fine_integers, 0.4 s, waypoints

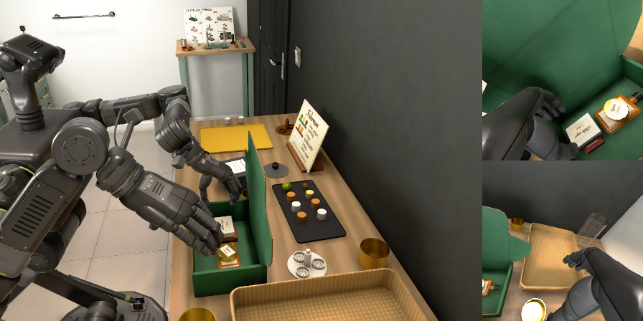R 474 -409 314, 7 23 -97, 96 -28 0, 96, tips 15 -12 123, 21 106 124, 4 106 125, -13 107 122, -28 104 102. L 509 -90 131, 0 -7 -100, -100 -5 0, 54, tips 15 -12 125, 21 -81 126, 4 -81 126, -12 -81 122, -27 -86 109. Base. Camera 577 -878 731, -1 86 -51, 100 -1 -3
47405,-40897,31448,-23903,-17884,-2905,9600,1495,-1204,12306,2111,10564,12424,396,10632,12533,-1254,10668,12163,-2814,10435,10223,50942,-8967,13109,22384,-21329,733,5390,1522,-1219,12459,2068,-8120,12574,424,-8099,12562,-1248,-8147,12159,-2745,-8573,10908,0,0,0

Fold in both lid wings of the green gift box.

47417,-40895,31723,-23907,-17888,-2899,9600,1492,-1200,12307,2113,10562,12425,393,10631,12533,-1256,10666,12164,-2815,10434,10224,50889,-8959,13388,22392,-21321,706,5376,1498,-1204,12459,2160,-8196,12575,428,-8158,12556,-1245,-8166,12161,-2744,-8473,10920,-12,-13,1
